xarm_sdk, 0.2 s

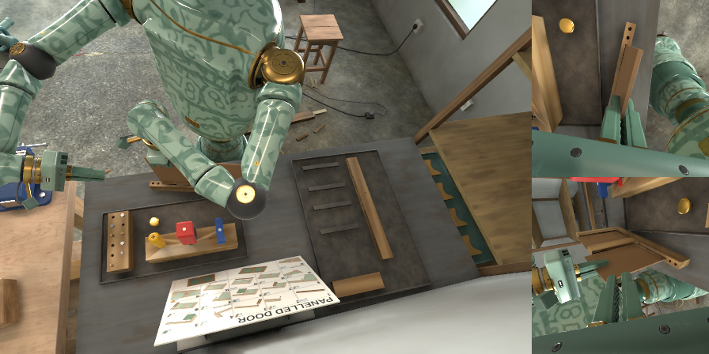R 464 -44 244, -60 64 -48, 42 -25 -87, 6. L 314 56 205, -2 3 -100, -84 -54 0, 3. Base. Camera 532 439 961, -41 -15 -90, -54 83 11
right.set_servo_cartesian([464.5, -44.0, 244.4, -118.6, -6.8, 47.0])
right.set_gripper_position(46)
left.set_servo_cartesian([314.3, 56.2, 204.8, 179.9, 1.8, -57.5])
left.set_gripper_position(24)
base.move(0.0, 0.0, 0.0)

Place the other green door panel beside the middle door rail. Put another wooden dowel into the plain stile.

right.set_servo_cartesian([464.2, -43.7, 244.5, -118.6, -6.8, 47.0])
right.set_gripper_position(0)
left.set_servo_cartesian([312.4, 60.8, 203.6, 179.7, 1.0, -57.5])
left.set_gripper_position(0)
base.move(0.0, -0.1, 0.0)
